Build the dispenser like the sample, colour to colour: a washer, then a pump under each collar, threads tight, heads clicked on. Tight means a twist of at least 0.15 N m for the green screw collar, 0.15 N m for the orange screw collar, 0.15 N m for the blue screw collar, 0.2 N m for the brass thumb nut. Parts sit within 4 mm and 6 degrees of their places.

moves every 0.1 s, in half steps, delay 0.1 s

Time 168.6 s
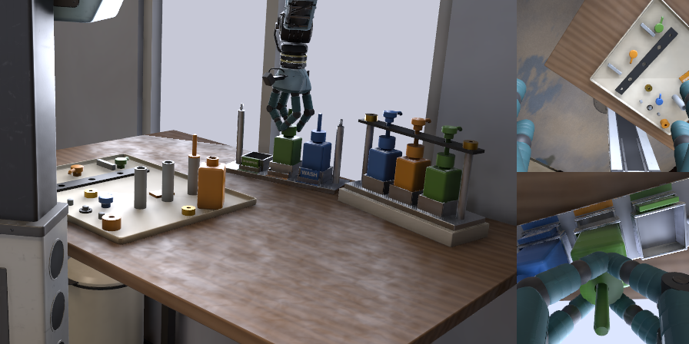C516 R524592656500600500426500567000t520498627i519506629m481512630r481486631e518500588 L384510648500600500600500492111t519566631i519434631m481434631r481566631e320468606

hold
Rt499502499i500488493m500483491r500520490
Rt499493502i500499498m500493497r500510496
Rt499484504i500511501m500505500r500497499
Rt499482504i500515502m500510501r500493500
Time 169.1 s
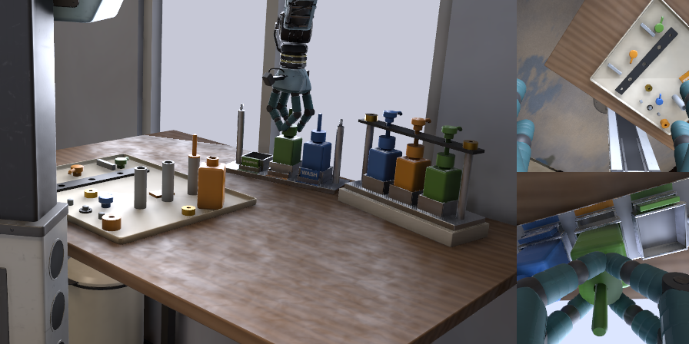C516 R524592656500600500426500567000t520493628i519508628m481513630r481484631e518500588 L384510648500600500600500492111t519566631i519434631m481434631r481566631e320468606

Rt499481504i500517503m500511501r500493500
Rt499484503i500510502m500507501r500495500
Rt498487502i500504501
Rt498490501
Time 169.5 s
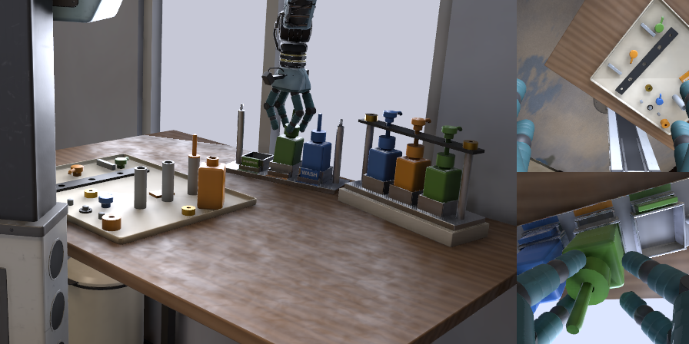C516 R524592656500600500426500567032t519474631i519523631m481522631r481476631e518500588 L383510648500600500600500492111t519566631i519434631m481434631r481566631e320468606

R498500498500474500500t499501500i500499500r500502500
R498498498500430500500t500505500
R498498498500388500500t500506500
R498498498500360500500e498502502
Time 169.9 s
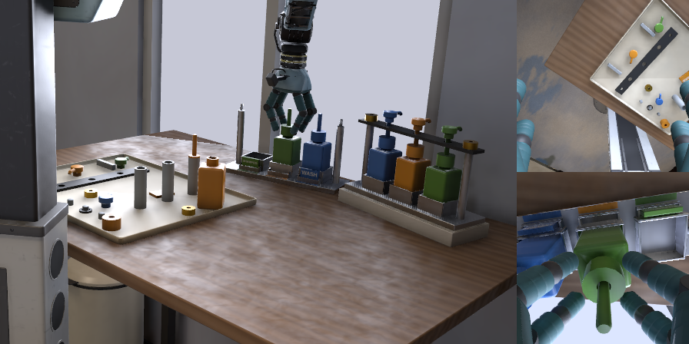C516 R524592656500600500410500544030t518476631i519522631m481522631r481477631e518501588 L384510648500600500600500492111t519566631i519434631m481434631r481566631e320468606

R498498498500350500500
R498500498500346500500
R498500498500346500500
R498500498500346500500
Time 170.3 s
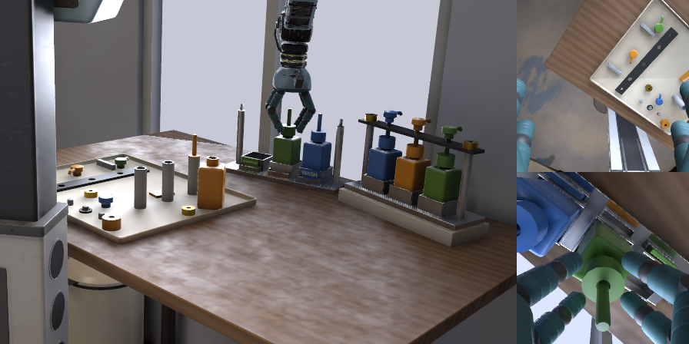C516 R524592656500600500407500464028t518477631i519522631m481522631r481478631e518501588 L384510648500600500600500492111t519566631i519434631m481434631r481566631e320468606

R498500498500346498500
R498500498500344500500
R498500498502344500500
R499500496500346500500e498500502
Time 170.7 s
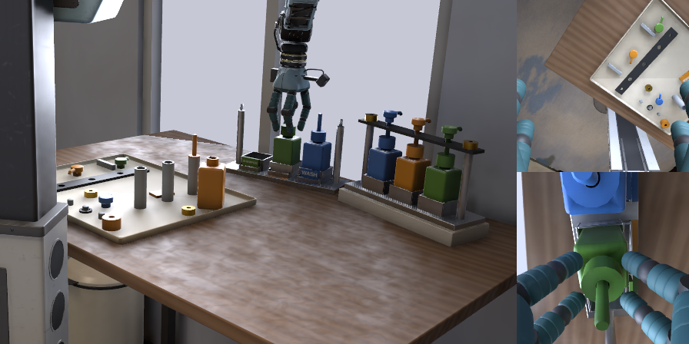C516 R524592656500600500465500406028t518478631i519522631m481522631r481478631e519502587 L384510648500600500600500492111t519566631i519434631m481434631r481566631e320468606

R499502496502346500500
R498500498500346500500
R498500498500344500500
R498500498500344500500
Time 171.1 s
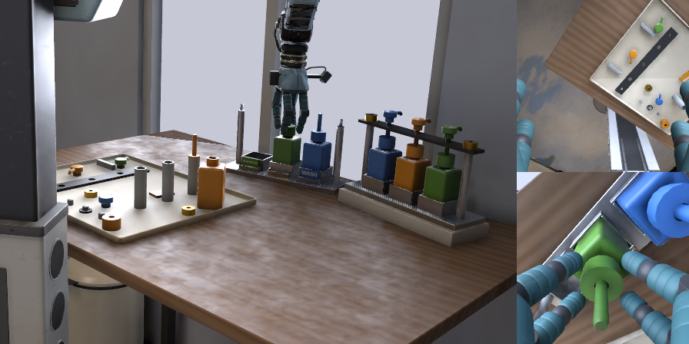C516 R524592656500600500547500412028t518478631i519522631m481522631r481478631e519503587 L384510648500600500600500492111t519566631i519434631m481434631r481566631e320468606

R498500498502346500500
R498500498502346500500
R498500498500346500500
R498500498500344500500
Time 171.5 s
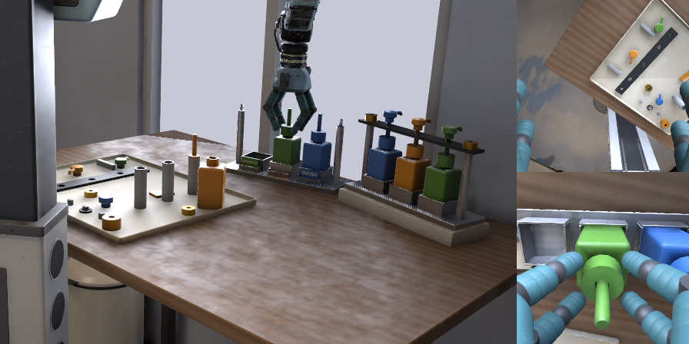C516 R524592656500600500597500476028t518478631i519522631m481522631r481478631e519504586 L384510648500600500600500492111t519566631i519434631m481434631r481566631e320468606

R498500498500344500500
R498500498500346500500e497500504
R498502498500346500500
R498500498500346500500
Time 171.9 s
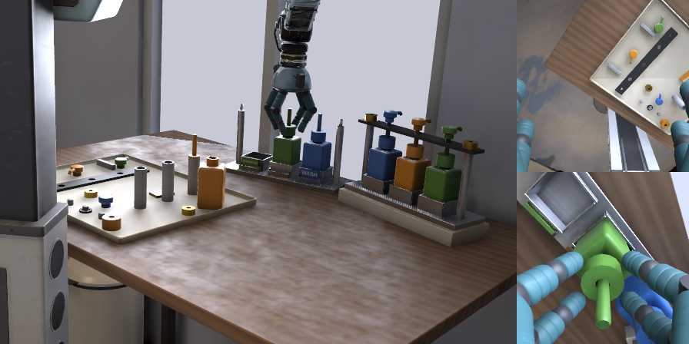C516 R524592655500600500582500557028t518478631i519522631m481522631r481478631e519504586 L384510648500600500600500492111t519566631i519434631m481434631r481566631e320468606

R498500498500370500500
R498500498500416500500
R498500498500458500500
hold
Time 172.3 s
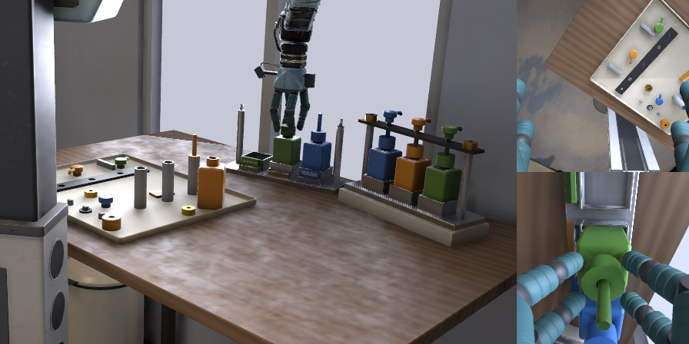C516 R524592656500600500538500592028t518478631i519522631m481522631r481478631e519504586 L384510648500600500600500492111t519566631i519434631m481434631r481566631e320468606

hold
hold
Rt500506500i500495500m500495500r500505500
hold
Rt500506500i500495500m500495500r500505500
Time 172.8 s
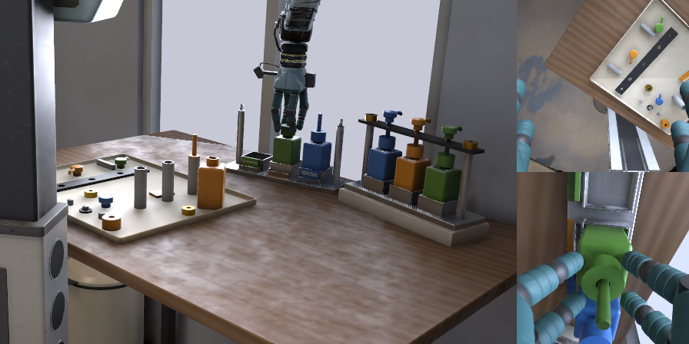C516 R524592656500600500537500593023t518480632i519520631m481520631r481480631e519504586 L384510648500600500600500492111t519566631i519434631m481434631r481566631e320468606

Rt500506500i500495500m500495500r500505500
Rt500506500i500495500m500495500r500505500
Rt500506500i500495500m500495500r500505500
Rt500500499i500499500m500499500r500505500
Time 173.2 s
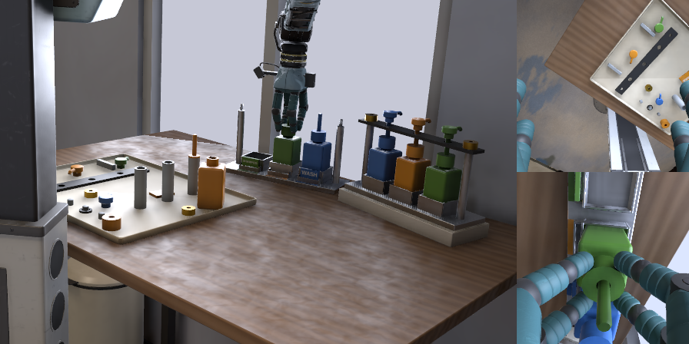C516 R524592656500600500537500593012t518487632i519515631m481516631r481485631e519504586 L384510648500600500600500492111t519566631i519434631m481434631r481566631e320468606

Rt500508496i500488495m500488495r500511495
Rt500516492i500477489m500477489r500522489
Rt500519491i500473485m500473485r500525486
R498500498500508500500t500514494i500480490m500480490r500519491
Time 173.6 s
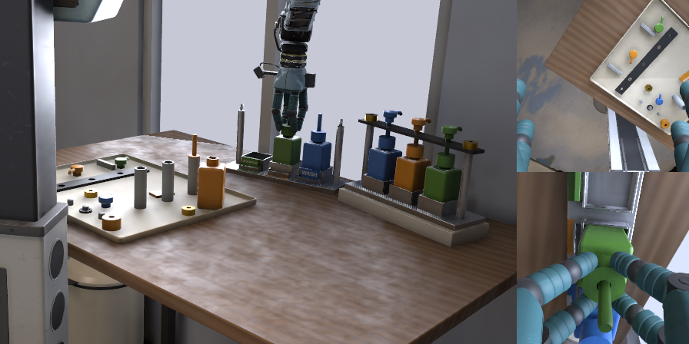C516 R524592656500600500537500593005t519490630i519512630m481512630r481489630e519504586 L384510648500600500600500492111t519566631i519434631m481434631r481566631e320468606

R496502497500546500500i500480490r500519490
R496502497500590500500
R496502497502626500500
R496502497502642500500t499514493i500478488m500478488r500522488
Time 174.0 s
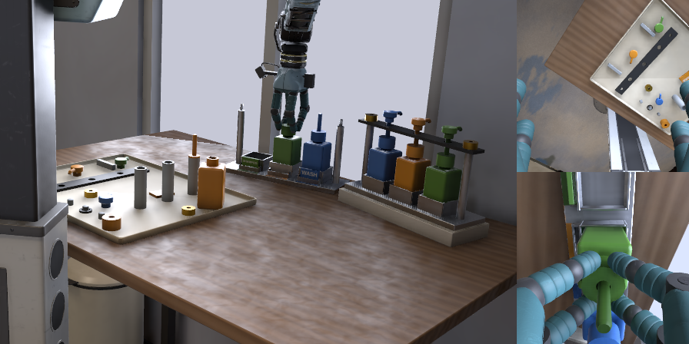C516 R524592656500600500561500580004t520491630i519511630m481511630r481489630e519505586 L384510648500600500600500492111t519566631i519434631m481434631r481566631e320468606

R498502498500648500500t499516492i500475486m500475486r500524486e495494505
R498500498500650500500t499518490i500472483m500473484r500527484
R498500498500650500500
R498500498500650500500
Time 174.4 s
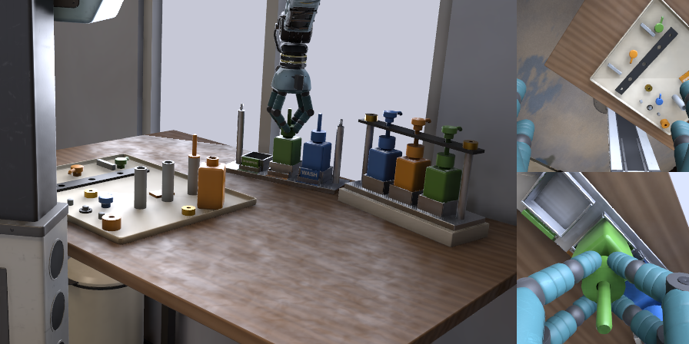C516 R524593656500600500599500512003t520492629i519511630m481511630r481490630e519504587 L384510648500600500600500492111t519566631i519434631m481434631r481566631e320468606

R498500498500650500500i500473484
R499500496500650500500
R498500498500650500500
R498500498500652500500e493490507
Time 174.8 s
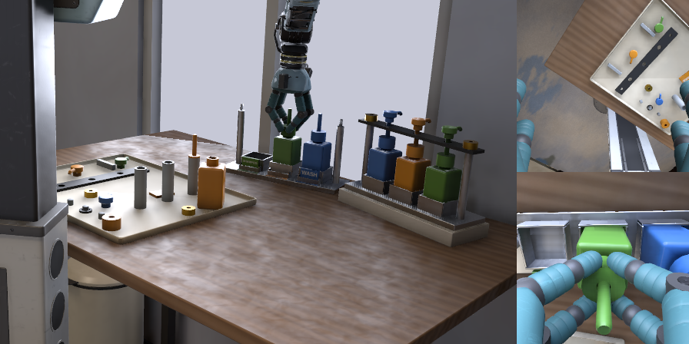C516 R524593656500600500577500436002t520492629i519511630m481511630r481490630e519504587 L384510648500600500600500492111t519566631i519434631m481434631r481566631e320468606

R498500498500652500500
R496500497500644500500
R496500497500604498500
R496500497500560498500
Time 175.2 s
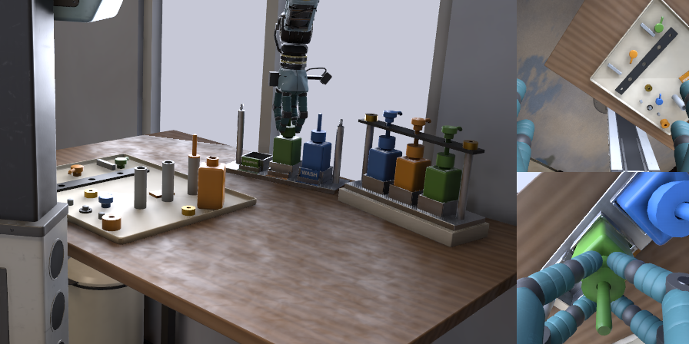C516 R524593656500600500506500400002t520492629i519511630m481511630r481490630e518502587 L384510648500600500600500492111t519566631i519434631m481434631r481566631e320468606

hold
Rt499512495i500480490m500480490r500519490
Rt499513494i500478489m500478489r500521489
R498500498t499515492i500475486m500476486r500524486
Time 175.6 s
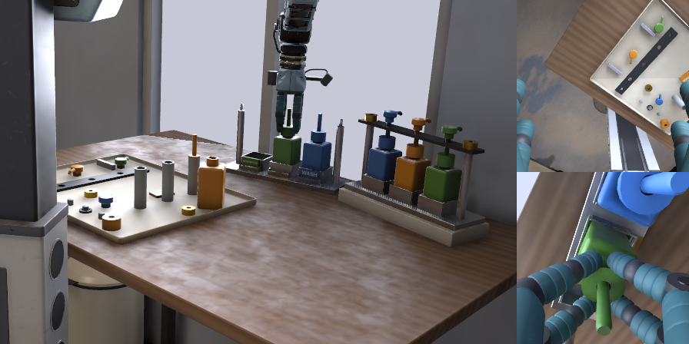C516 R524593656500600500489500401003t520492629i519511630m481511630r481490630e518502588 L384510648500600500600500492111t519566631i519434631m481434631r481566631e320468606

R498500498500516500500t499518491i500473484m500473484r500526484
R498500498500546500500
R498500498500558500500
R498500498500546500500t498517491i500473484
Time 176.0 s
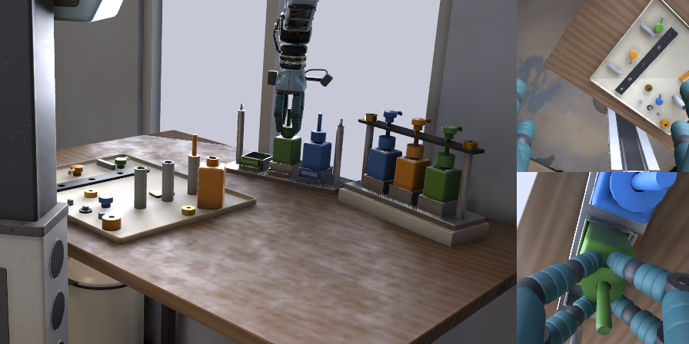C516 R524593656500600500473500404002t520493629i519511630m481511630r481490629e518502588 L384510648500600500600500492111t519566631i519434631m481434631r481566631e320468606

hold
hold
R498500498500504500500
hold
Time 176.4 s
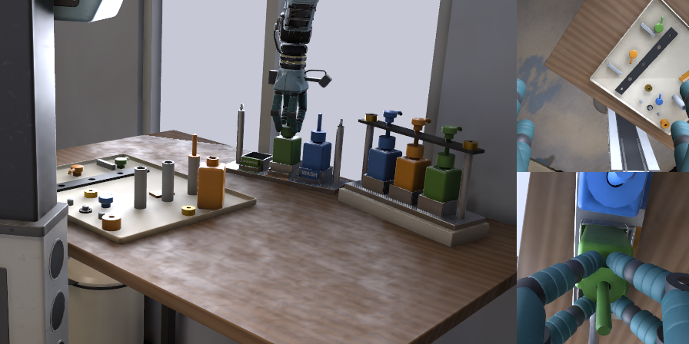C516 R524593656500600500463500407001t520492629i519510630m481511630r481490629e518502588 L384510648500600500600500492111t519566631i519434631m481434631r481566631e320468606

hold
R496500497500514500500
R496500497500526500500
R496500497500526500500
hold
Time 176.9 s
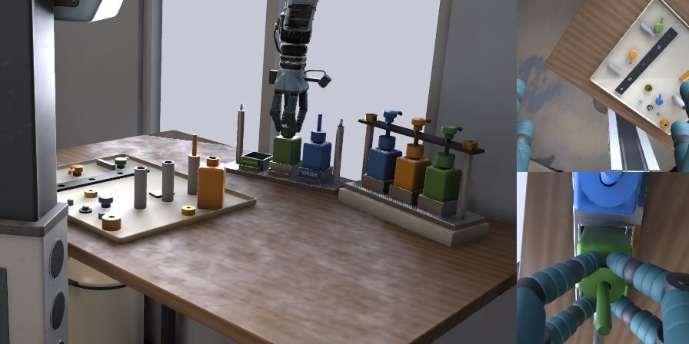C516 R524593656500600500455500411001t520492629i519510630m481511630r481490629e518502588 L384510648500600500600500492111t519566631i519434631m481434631r481566631e320468606

hold
hold
hold
R499492496502490500500
R499482496502478500500
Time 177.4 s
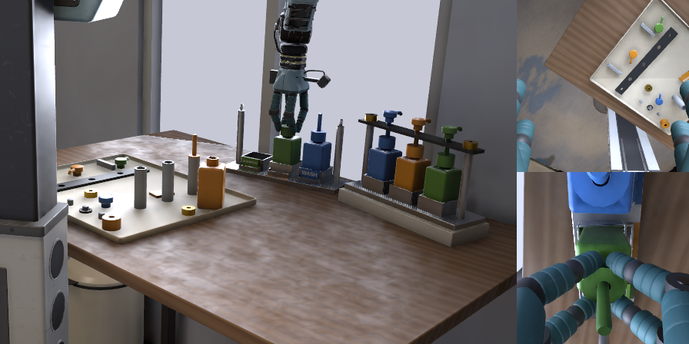C516 R524593656500600500453500412001t520492629i519510630m481511630r481490629e518502588 L384510648500600500600500492111t519566631i519434631m481434631r481566631e320468606

R498462498502478500500
R494444499500486500500
R481442505500492500500t499515492i500476487m500476487r500522488
R465452517t499512494i500480490m500480490r500519491
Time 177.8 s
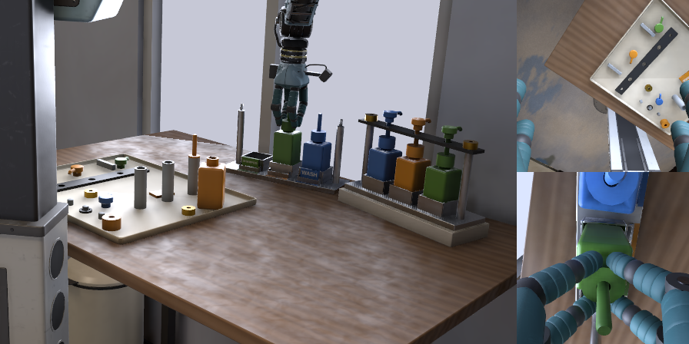C516 R523587656500600500462500408001t520492629i519510630m481511630r481490629e521498586 L384510648500600500600500492111t519566631i519434631m481434631r481566631e320468606

R445472528500494500500t499514492i500477487m500477487r500522488
R427488539500494500500t498516491i500474485m500474485r500525486
R423498540500492500500t498517491i500472483m500473484r500527484
R428502535500494500500
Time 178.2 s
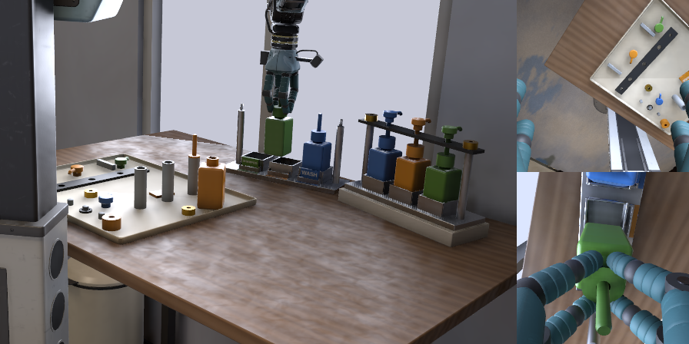C516 R515582660500600500465500406001t520493629i519511630m481511630r481490630e516497590 L384510648500600500600500492111t519566631i519434631m481434631r481566631e320468606

R450502522
hold
hold
hold
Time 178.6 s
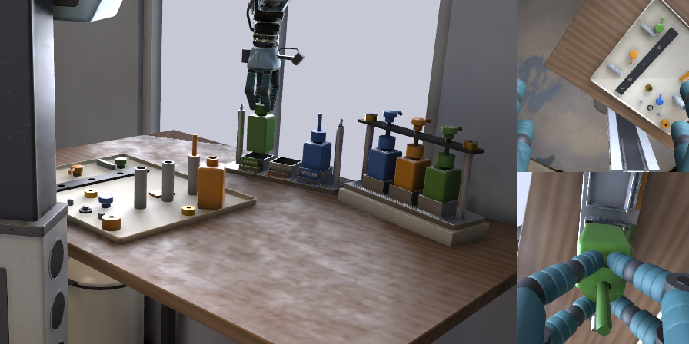C516 R507583664500600500467500406001t520493629i519511630m481510630r481490630e513498593 L383510648500600500600500492111t519566631i519434631m481434631r481566631e320468606

hold
hold
R498512500498502502500
R500524500498506502500
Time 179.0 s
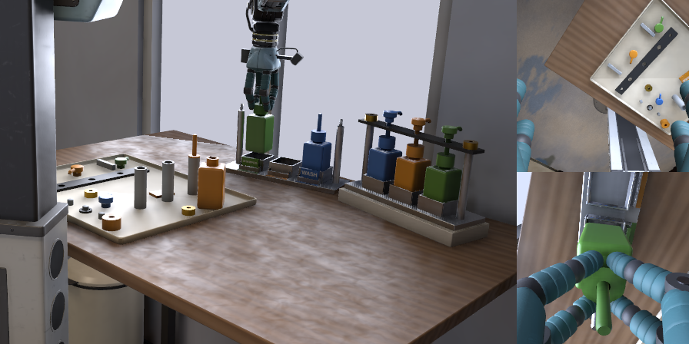C516 R507583665500600500467500406001t520493629i519511630m481510630r481490630e512499594 L384510648500600500600500492111t519566631i519434631m481434631r481566631e320468606

R500536500498506502500
R498542500
R498544498
R498542498
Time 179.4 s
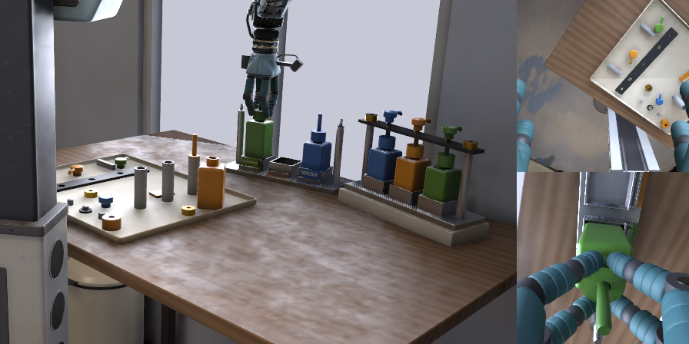C516 R508589665499600499464498407001t520493629i519511630m481510630r481490630e509503595 L384510648500600500600500492111t519566631i519434631m481434631r481566631e320468606

R499530496
hold
hold
hold
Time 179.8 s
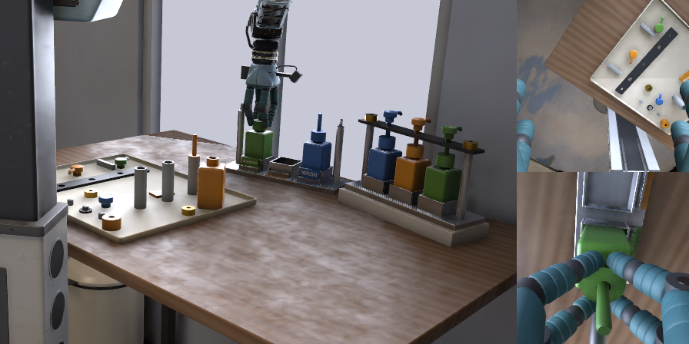C516 R508593665499600499464498407001t520493629i519511630m481510630r481490630e508505596 L384510648500600500600500492111t519566631i519434631m481434631r481566631e320468606

hold
Ri500473484m500474485r500526485
Rt499505497i500485492m500485492r500514492
Rt499484502i500510500m500510501r500489501
Rt499469502i500528501m500528501r500471501
Rt499467501i500532501m500532501r500469501
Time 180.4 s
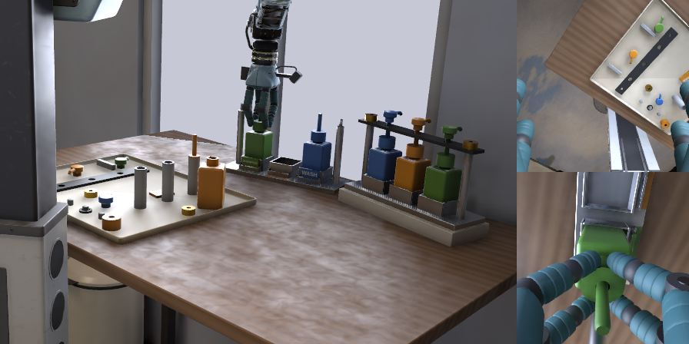C516 R508593665499600499464499407012t520485630i519514630m481513630r481485630e508505596 L384510648500600500600500492111t519566631i519434631m481434631r481566631e320468606

Rt499479500i500529500m500529500
Rt499492500i500512500m500512500r500489500
Rt500499500i500503500m500503500r500497500
R498496498i500498500
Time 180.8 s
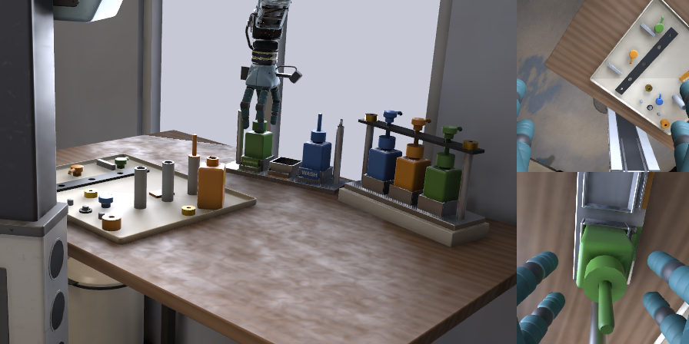C516 R508593665499600499464499407069t519458631i519543631m481543631r481459631e508505596 L384510648500600500600500492111t519566631i519434631m481434631r481566631e320468606

R498478498t500501500m500498500
R499454494
R492430472500498500500
R483416443500494500500e570426452
